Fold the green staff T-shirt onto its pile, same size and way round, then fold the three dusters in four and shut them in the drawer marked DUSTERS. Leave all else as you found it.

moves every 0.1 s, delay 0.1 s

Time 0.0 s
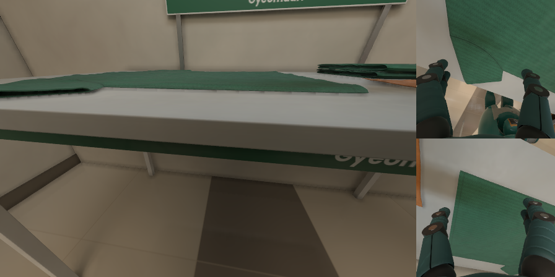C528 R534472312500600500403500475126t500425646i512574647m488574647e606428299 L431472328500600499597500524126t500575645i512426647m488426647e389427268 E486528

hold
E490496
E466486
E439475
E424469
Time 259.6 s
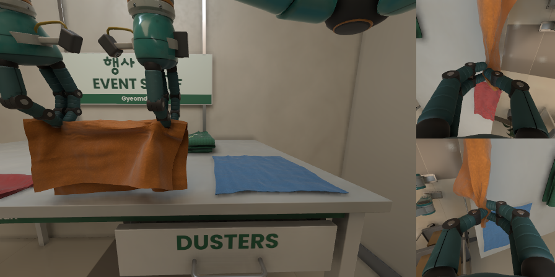C509 R482501311500596530499470596000t500496642i512506644m488507645e556454304 L434502309500596529501529404000t500505643i512494645m488495644e370449253 E500509

R500507480e498496499 L500507481
R500514486498500500500e499505501 L500514487
R500514501497500500500e501510502 L500514502497500500500
R500513515496500500500 L499513515495500500500
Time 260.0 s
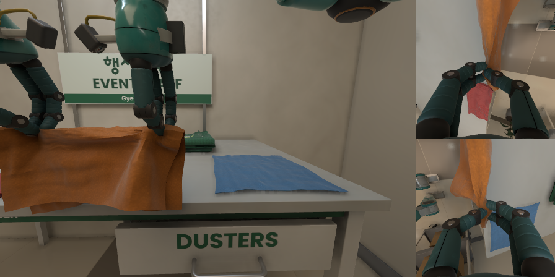C509 R482505304499596528499471596000t500496642i512506644m488507645e556454305 L434505302500596529501529404000t500505643i512494645m488495644e369448250 E500509

R500509524495500500500 L500509523495500500500
R500504526496500500500 L500504525496500500500
R500504524497500500500 L500503524497500500500
R500504522497500500500 L499504522497500500500
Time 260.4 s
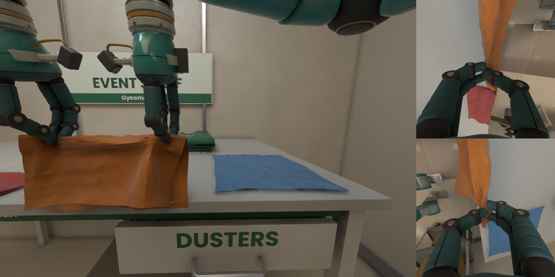C509 R482507313500597522499478597000t500496642i512506644m488507645e557457305 L434507311500598522501522402000t500505643i512494645m488495644e372450259 E500509

R500505519497499500500 L499505520
R500505517498499500500 L500505517498500500500
R500505515499500500500 L500505515498500500500
R500505514499500500500 L500505513498500500500
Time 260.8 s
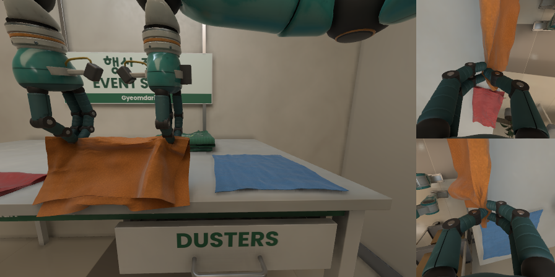C509 R482510321499598518498482598000t500496642i512506644m488507645e557459305 L434509319500598518501518402000t500505643i512494645m488495644e374453265 E500509

R500505511499500500500 L499505511
R500504509499500500500 L499504510
R500503507499500500500 L500503508499500500500
R500503506499500500500 L500502505
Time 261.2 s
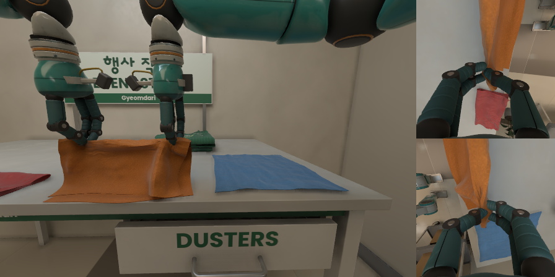C509 R482511326500599516498484599000t500496642i512506644m488507645e556461306 L433511324500599516501516401000t500505643i512494645m488495644e376454268 E500509

L500502503
hold
hold
hold
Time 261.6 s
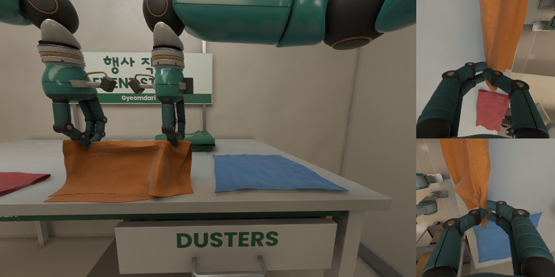C509 R482512327500599516499484599000t500496642i512506644m488507645e556461306 L434512325500599515501515401000t500505643i512494645m488494644e376455269 E500509

R501502503 L500501502
R500504505499500500500 L500503505499500500500
R500506508498500500500 L500506508498500500500
R500508511498500500500 L500509511498500500500
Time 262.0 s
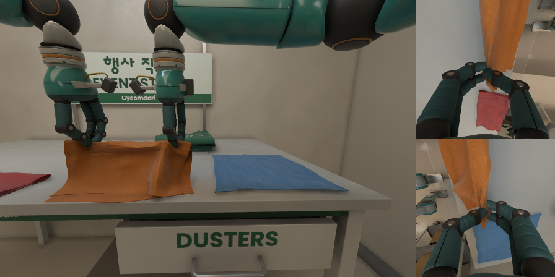C509 R482513328499599515499485599000t500496642i512506644m488507645e555462306 L434513327500599515501515401000t500505643i512494645m488494644e377456271 E500509

R500511514498500500500 L499511514498500500500
R500512516497500500500 L499512516497500500500
R500513516497500500500 L500513516497500500500
R500514516497500500500 L500514516497500501500
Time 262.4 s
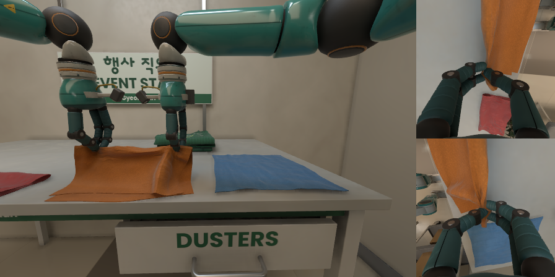C509 R482518334500599511499489599000t500496642i512506644m488507645e553465306 L433518333500599510501510401000t500505643i512494645m488494644e380459276 E500509

R501514516497500500500 L500514516497500501500e510506513
R500514515497500500500 L499514515497500500500e510505512
R500515515497500500500 L499514515497500500500e509505510
R500515515497500500500 L500515515497500500500
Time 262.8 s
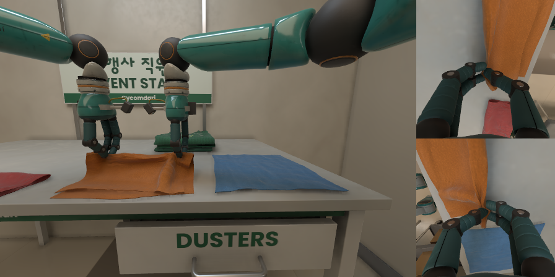C509 R482524341500600506499494600000t500496642i512506644m488507645e549469305 L433524339500600505501505400000t500505643i512494645m488494644e385462281 E500509

R501514516497500500500 L500514516497500500500
R501513516496500500500 L500513516496500500500
R500509515497500500500 L499509515496500500500
R500507513497500500500 L499507513497500500500
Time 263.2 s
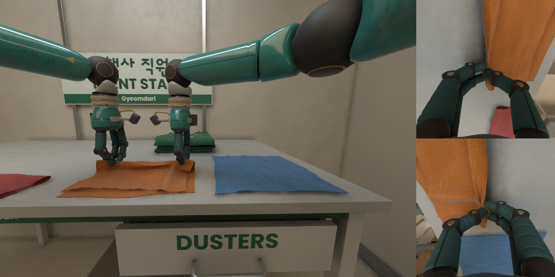C509 R482531348500600500499500600000t500496642i512506644m488507645e542473304 L433531346500600500501500400000t500505642i512494645m488494644e390466287 E500509

R500505511498500500500 L500505511498500500500
R500504508499500499500 L500503508
hold
R500500501500500500500 L499500501500500500500
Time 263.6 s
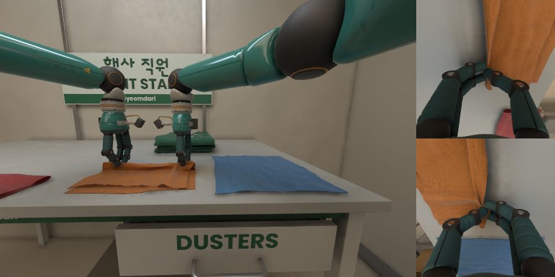C509 R482533352500600497499503600000t500496642i512506644m488507645e536473302 L433533350500600497501497400000t500505642i512494645m488494644e394468289 E500509

hold
L500500500
hold
hold
R500500501t500517490 L500500501m500515493
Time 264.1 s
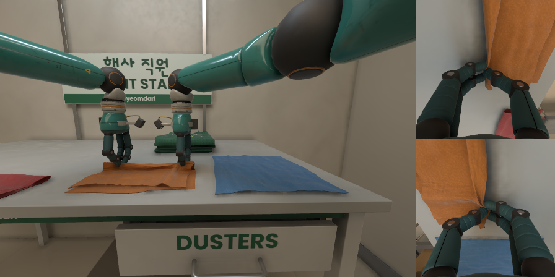C509 R482533352500600497499503600000t500496642i512506644m488507645e536473302 L433533350500600497501497400000t500505642i512494645m488494644e394468289 E500509

R500499502501500500500t500512494i500490496m500489495 L500500502501500500500t500487493i500511495m500511495
R500499503502500500500t500499500i500499500m500499499 L500499502502500500500t500500499i500501500m500500499
R501499504502500500500t500491503i500506502m500506501 L499499503t500508503i500494502m500493502
R500499504502500500500t500488503i500508502m500508502 L499499503502500500500t500511503i500492502m500491502
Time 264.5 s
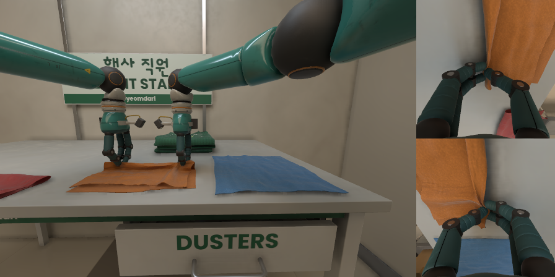C509 R482533353500600499499501600000t500494643i512507645m488508645e536473302 L433533351500600498501498400000t500507643i512493645m488493645e393468289 E500509

R500499504t500486503i500511502m500510502 L500499504t500513503i500489501m500489502
R499500504t500493501i500506501m500506501 L501499504t500506501i500494501m500494501
R499500504t500494500i500506500m500505500 L501500504t500505500i500494500m500494500
R500500504t500497500i500504500m500504500 L500500504t500503500
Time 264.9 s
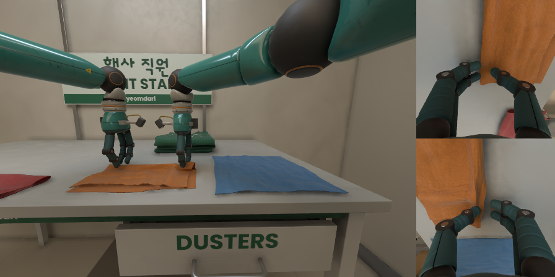C509 R482532355500600500499500600018t500482645i512517647m488517647e534473301 L433532353500600500501500400017t500518646i512483647m488483647e394468290 E500509

R500499504t500495500i500505500m500505500 L500500504t500505500i500495500m500495500
R500500504i500504500m500504500 L500500504
R500500504t500495500i500505500m500506500 L500500504t500506500i500494500m500494500
R500500505m500504500 L500500505t500504500i500496500m500497500
